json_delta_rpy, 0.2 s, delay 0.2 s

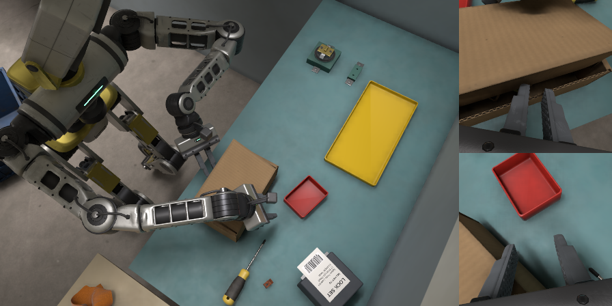R 648 33 76, 33 47 -82, 82 -57 0, 44. L 455 35 95, 60 -32 -73, -47 -88 0, 16. Base. Camera 744 -248 1099, -25 32 -91, 84 55 -3

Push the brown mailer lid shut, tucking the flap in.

{}
